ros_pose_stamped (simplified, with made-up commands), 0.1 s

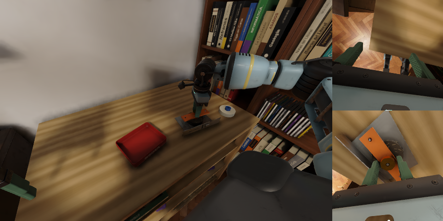R 500 -429 65, 1 1 -100, 84 -55 0, 42. L 441 193 159, 0 0 -100, 0 -100 0, 110. Base. Head -35 40. Camera 213 -49 445, 63 -44 -64, -57 -82 0
right_pose: {position: {x: 0.4997, y: -0.4290, z: 0.0650}, orientation: {x: -0.880, y: -0.474, z: -0.005, w: 0.002}}
right_gripper: {position: 0.0419}
left_pose: {position: {x: 0.4410, y: 0.1933, z: 0.1587}, orientation: {x: 1.000, y: 0.000, z: 0.000, w: 0.000}}
left_gripper: {position: 0.1100}
base: {forward: 0.0000, left: 0.0000, turn_left: 0.000}
head: {pan: -0.610, tilt: 0.690}

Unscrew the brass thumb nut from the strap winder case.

right_pose: {position: {x: 0.4993, y: -0.4293, z: 0.0648}, orientation: {x: -0.880, y: -0.475, z: -0.006, w: 0.000}}
left_pose: {position: {x: 0.4409, y: 0.1933, z: 0.1589}, orientation: {x: 1.000, y: 0.000, z: 0.000, w: 0.000}}
base: {forward: 0.0000, left: 0.0001, turn_left: 0.000}
